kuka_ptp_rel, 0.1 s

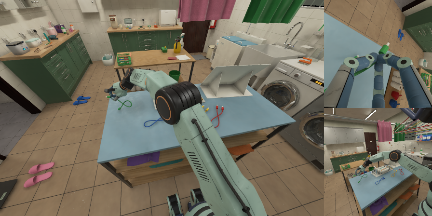R joints -22 43 57 42 41 -7, 660 402 149, 32 66 -68, 93 -9 35, 0, tips 0 -8 147, 4 2 143, -7 6 147. Torso joints 220. Base. Head -12 46. Camera 55 194 609, 68 -14 -72, -20 -98 0

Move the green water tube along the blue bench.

PTP_REL {A1 0.39, A2 1.43, A3 -0.38, A4 1.46, A5 -0.85, A6 -1.49}
GRIP(5.9)
